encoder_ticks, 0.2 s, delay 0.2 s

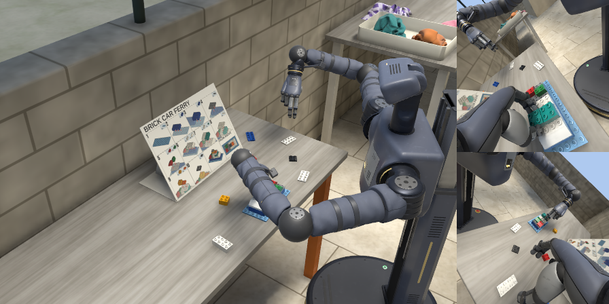R joints 101 95 -83 104 128 -93 -64, 358 -422 163, 0 0 -100, 18 98 0, 76, tips 15 1 124, 24 92 125, 7 92 125, -10 40 66, -22 39 59. L joints 87 26 -85 88 118 -71 -57, 480 -4 70, 0 -1 -100, 42 91 -1, 25, tips 14 -27 124, 24 -67 125, 7 -68 125, -10 -43 56, -22 -42 51. Torso joints 505. Base. Camera 472 1349 1177, 7 -82 -57, -100 -9 0
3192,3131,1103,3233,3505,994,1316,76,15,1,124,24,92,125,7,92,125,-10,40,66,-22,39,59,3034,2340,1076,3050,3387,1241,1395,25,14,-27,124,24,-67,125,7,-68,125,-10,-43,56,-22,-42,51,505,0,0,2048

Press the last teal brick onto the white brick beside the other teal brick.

3190,3130,1100,3231,3503,997,1313,76,15,1,124,24,92,125,7,93,125,-10,40,66,-21,39,59,3014,2338,1081,3045,3371,1244,1389,10,20,-69,104,20,-45,117,5,-45,115,-10,-43,56,-22,-42,51,507,0,0,2048
